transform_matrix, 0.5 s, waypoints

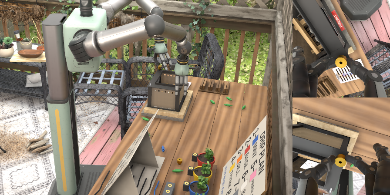R 545 -15 200, -5 14 -99, 8 -99 -14, 19, tips 0 -20 145, 23 77 145, 0 16 145, -23 78 145. L 442 241 200, 5 -15 -99, -64 76 -15, 19, tips 0 19 144, 23 -88 141, 0 -17 146, -23 -78 145. Base. Camera 399 -1872 1113, -2 88 -47, 100 3 2
right matrix: 0.995 0.080 -0.053 0.545 0.086 -0.987 0.137 -0.015 -0.041 -0.141 -0.989 0.200; gripper: 0.019; thumb: 0.000 -0.020 0.145; index: 0.023 0.077 0.145; middle: 0.000 0.016 0.145; ring: -0.023 0.078 0.145
left matrix: -0.770 -0.636 0.054 0.442 -0.636 0.758 -0.146 0.241 0.051 -0.147 -0.988 0.200; gripper: 0.019; thumb: 0.000 0.019 0.144; index: 0.023 -0.088 0.141; middle: 0.000 -0.017 0.146; ring: -0.023 -0.078 0.145
base: 0.000 0.000 0.000

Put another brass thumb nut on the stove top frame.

right matrix: 0.508 -0.859 -0.059 0.540 -0.848 -0.511 0.138 -0.015 -0.148 -0.020 -0.989 0.200; gripper: 0.003; thumb: 0.000 -0.005 0.139; index: 0.023 0.078 0.145; middle: 0.000 -0.004 0.137
left matrix: -0.881 0.469 0.055 0.441 0.458 0.877 -0.147 0.240 -0.117 -0.104 -0.988 0.199; gripper: 0.004; thumb: 0.000 0.010 0.141; index: 0.023 -0.089 0.140; middle: 0.000 -0.002 0.140
